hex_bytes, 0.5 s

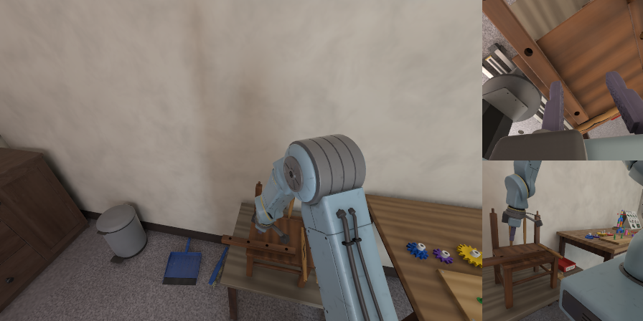R 78 645 458, -5 97 25, 50 -19 84, 46. Camera 1488, 0 57 82, 100 0 0

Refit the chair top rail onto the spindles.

7AC63F8ADA556894CC5AA
